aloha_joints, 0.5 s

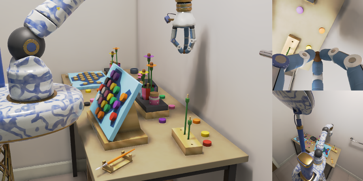R joints -15 43 -14 61 9 74 10, 645 78 307, 6 -1 -100, 99 -12 6, 9, tips 0 -13 146, 11 6 146, -10 6 146. Torso joints 570. Base. Camera 92 -1062 535, 28 91 -30, 95 -30 -1
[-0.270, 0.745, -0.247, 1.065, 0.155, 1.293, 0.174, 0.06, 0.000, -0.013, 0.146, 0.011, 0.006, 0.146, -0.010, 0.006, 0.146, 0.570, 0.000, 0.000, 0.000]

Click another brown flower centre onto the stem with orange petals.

[-0.271, 0.747, -0.247, 1.063, 0.154, 1.294, 0.176, 0.00, 0.000, -0.001, 0.139, -0.004, -0.002, 0.137, 0.004, -0.003, 0.137, 0.570, -0.003, 0.059, -0.002]
